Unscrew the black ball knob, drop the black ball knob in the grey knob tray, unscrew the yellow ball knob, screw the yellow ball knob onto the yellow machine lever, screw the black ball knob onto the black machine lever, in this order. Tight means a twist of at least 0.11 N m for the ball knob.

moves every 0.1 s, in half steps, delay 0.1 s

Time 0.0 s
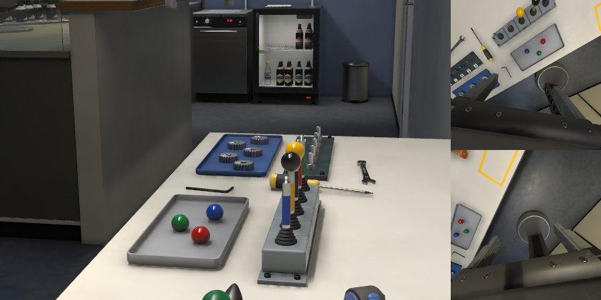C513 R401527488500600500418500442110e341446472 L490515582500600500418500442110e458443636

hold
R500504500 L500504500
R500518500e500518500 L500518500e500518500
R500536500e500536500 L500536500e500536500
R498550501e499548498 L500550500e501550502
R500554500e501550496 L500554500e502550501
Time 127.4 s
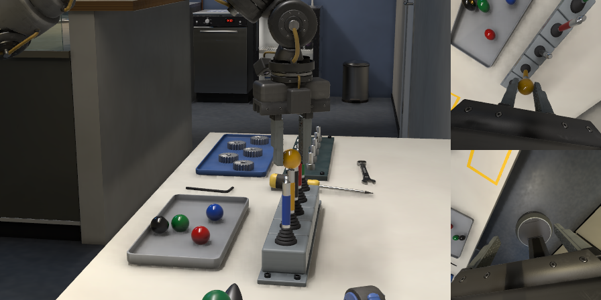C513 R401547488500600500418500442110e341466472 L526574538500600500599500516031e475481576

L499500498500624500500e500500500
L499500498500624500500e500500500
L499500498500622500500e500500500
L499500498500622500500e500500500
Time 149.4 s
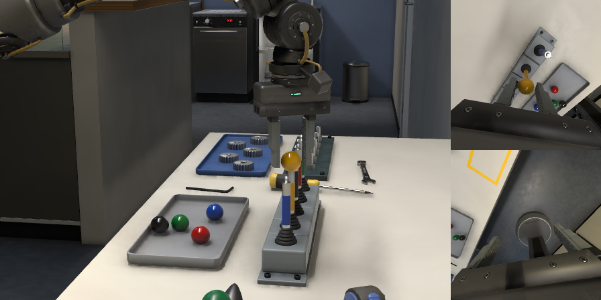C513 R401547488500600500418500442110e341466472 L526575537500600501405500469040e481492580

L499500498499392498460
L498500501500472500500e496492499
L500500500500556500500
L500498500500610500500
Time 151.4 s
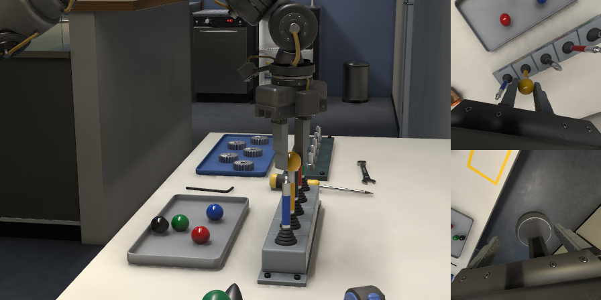C513 R401547488500600500418500442110e341466472 L526576537500600500583500555031e476482576

L500498500500626500500e501500502
L498498501500624500500e500500500
L500498500500624500500e500500500
L500498500500624500500e500500500
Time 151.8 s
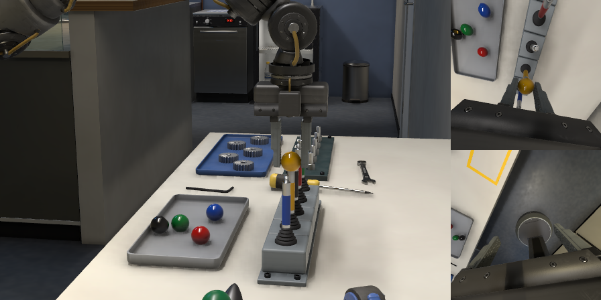C513 R401547488500600500418500442110e341466472 L526575537501600500597499475032e476482576

L500500500502624499500e499500498
L500500500502624499500e499500498
L500500500500616500500e501500498
L500500500501578502500
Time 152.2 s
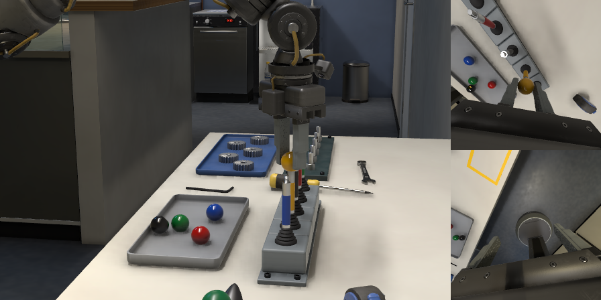C513 R401547488500600500418500442110e341466472 L526575537501600500546500411032e475482576

hold
hold
L498498499500502500500
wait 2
L498498499500500500519
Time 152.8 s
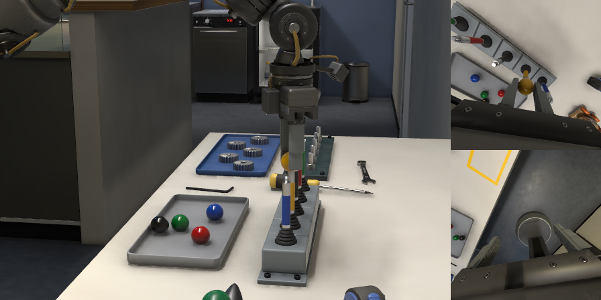C513 R402547488500600500418500442110e341466472 L526575537500600500524500403031e475481575

hold
hold
hold
hold
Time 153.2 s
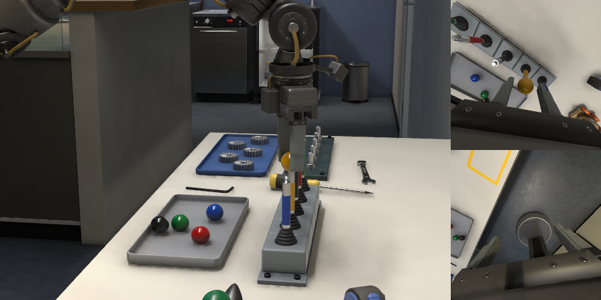C513 R401547488500600500418500442110e341466472 L526575537500600500524500403050e475481575

hold
L497488503500476500500
L489466505500432500500
L471450509505396503500e498484521
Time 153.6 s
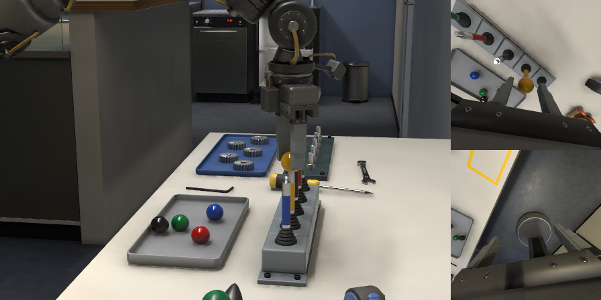C513 R402547488500600500418500442110e341466472 L526574538500600500534500406050e475481575

L446452516510380505500e497482524
L425470523515378508500e500488529
L416492527519378507500
L415508530523378506500
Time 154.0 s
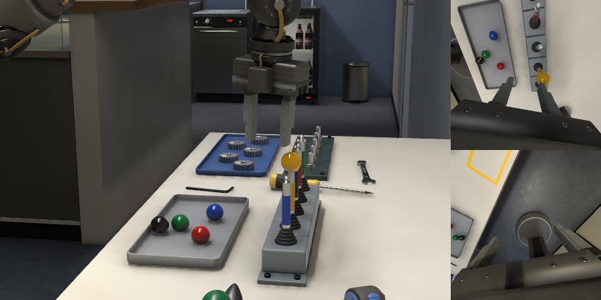C513 R401547488500600500418500442110e341466472 L515566541495600505591507460050e475477581

L417522529524380503500
L419530529525382499500
L419538529528380496500e516522526
L423544530529382493490e513520517
